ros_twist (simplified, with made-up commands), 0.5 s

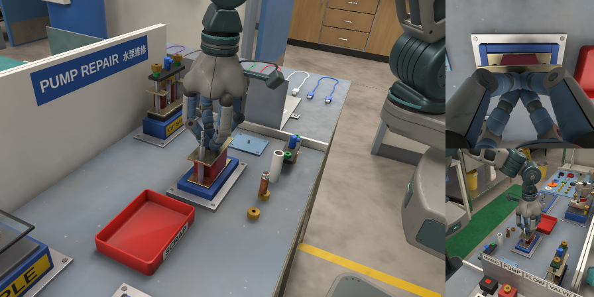R 495 276 96, 0 2 -100, 54 84 1, 0, tips 0 -9 158, 10 0 158, 0 11 158, -10 0 157. Camera 186 699 408, 47 -70 -54, -80 -60 7

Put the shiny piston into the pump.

twist: {linear: {x: 0.000, y: 0.000, z: 0.000}, angular: {x: 0.00, y: 0.00, z: 0.00}}
gripper: {position: 0.036}
thumb: {thumb_x: 0.000, thumb_y: -0.042, thumb_z: -0.001}
index: {index_x: 0.033, index_y: 0.000, index_z: 0.004}
middle: {middle_x: 0.000, middle_y: 0.043, middle_z: 0.001}
ring: {ring_x: -0.033, ring_y: 0.000, ring_z: 0.003}
